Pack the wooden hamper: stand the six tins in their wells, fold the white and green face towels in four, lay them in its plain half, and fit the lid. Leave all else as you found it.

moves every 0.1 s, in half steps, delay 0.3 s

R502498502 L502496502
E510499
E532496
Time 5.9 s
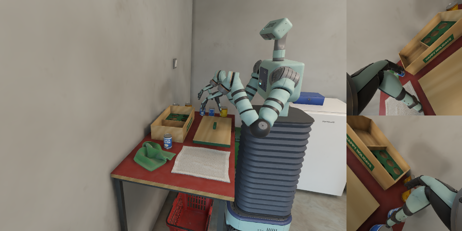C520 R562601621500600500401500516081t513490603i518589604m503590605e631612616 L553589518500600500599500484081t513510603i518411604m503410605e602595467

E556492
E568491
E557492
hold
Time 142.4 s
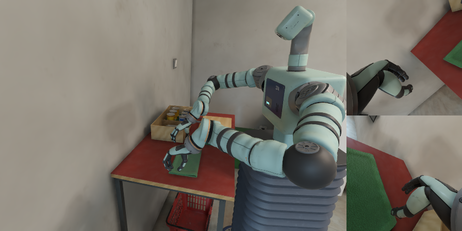C520 R509622489491600500407491464050t513508604i517570605m503571605e564558562 L502606400492600502596508475025t513478604i517442605m503440605e572551331

R512498477503464497500 L524468405498500496500
R514498477503464497500 L524466405498500494500
R514500477502466495500 L524466405498502494500
R513498479500466496500 L524466405498502496500
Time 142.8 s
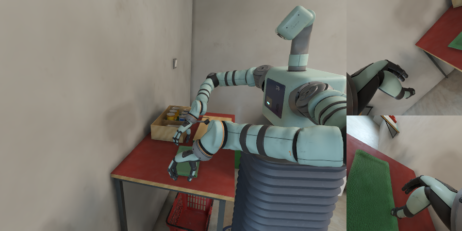C520 R511623483493600499420494440050t513508604i517570605m503571605e561552560 L507599378495600502596505473030t513482605i518440605m503440605e587535324

R514498477501464497500 L523466407498500496500
R514498477503464497500 L521468417498500496500
R512498477502464495500 L516476441498502496500
R510498478501466497500 L510484463
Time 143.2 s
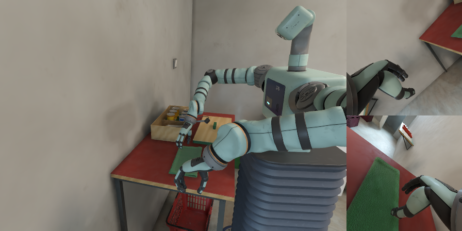C520 R514623478496600499439497421050t513508604i517570605m503571605e557546556 L512592357498600501596502473030t513482605i518440605m503440605e600520324

R511498480502468499500 L505492482
R512498482503468497500
R512496486501476497500 L503496503
R511496491499484498500
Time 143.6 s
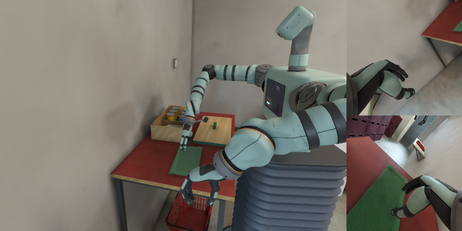C520 R516623472498600500462499408050t513508604i517570605m503571605e552540549 L515588345500600500596500472030t513482605i518440605m503440605e603516325

R507498497
hold
hold
hold
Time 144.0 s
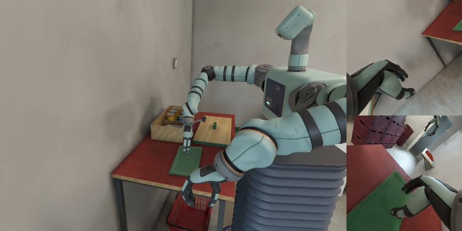C520 R518623469500600500477500403050t513508604i517570605m503571605e552543548 L515588345500600500596500472030t513482605i518440605m503440605e604516325

hold
R502498504
R501498506 L502496506
hold
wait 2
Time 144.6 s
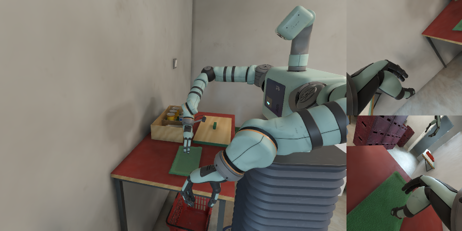C520 R518623470500600500477501403050t513508604i517570605m503571605e552543548 L515588345500600500596500472030t513482605i518440605m503440605e603516325

R503510497e495504489
R501522493
R499536492
R499544492
R500538496
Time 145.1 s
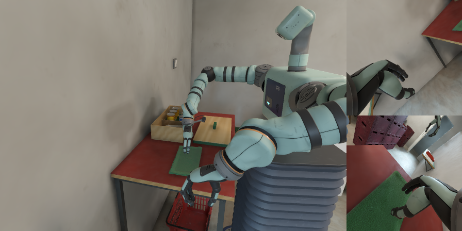C520 R518625469500600500477501403050t513508604i517570605m503571605e551544546 L515588345500600500596500472030t513482605i518440605m503440605e603516325

R502528499
hold
R503500501499500503500
hold
